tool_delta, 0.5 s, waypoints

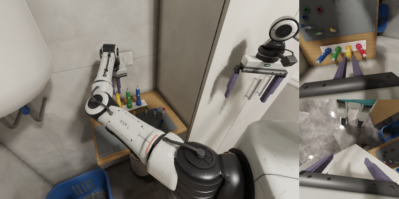R 396 361 452, 0 100 0, -98 0 21, 128. L -196 483 652, -7 98 16, -91 0 -41, 20. Base. Camera 631, 0 64 77, 100 0 0

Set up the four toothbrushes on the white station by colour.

R500500500 L501500503500500500517 B500500500
